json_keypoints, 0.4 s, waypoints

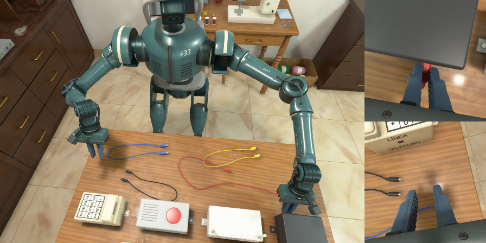R 497 -261 148, 42 0 -91, 0 -100 0, 24. L 607 501 49, 38 0 -92, 0 -100 0, 11. Base. Camera 793 133 888, -55 -8 -83, -11 99 -2
{"right": {"points": [446.7, -260.8, 256.9, 497.3, -239.5, 148.0, 497.1, -283.1, 148.1]}, "left": {"points": [561.2, 501.5, 159.6, 606.9, 485.6, 48.7, 607.0, 516.4, 48.6]}, "base": [0.0, 0.0, 0.000]}

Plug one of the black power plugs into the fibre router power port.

{"right": {"points": [446.6, -261.0, 256.9, 497.1, -239.6, 148.0, 497.0, -283.2, 148.1]}, "left": {"points": [561.0, 501.3, 160.8, 607.0, 478.4, 50.1, 607.2, 522.9, 49.9]}, "base": [-0.1, -0.2, 0.000]}
